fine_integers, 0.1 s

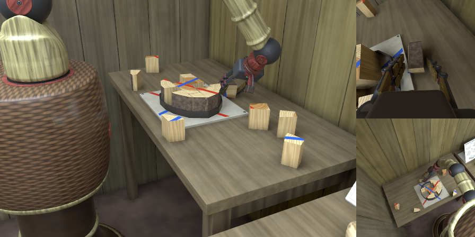R 653 227 35, -15 71 -69, 97 -4 -24, 61. Base. Camera 258 -904 497, 15 88 -44, 98 -17 -1
65307,22748,3498,-18029,-15702,-4962,6077,0,0,0

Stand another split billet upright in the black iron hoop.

65334,22710,3546,-18037,-15702,-4977,3576,14,5,2
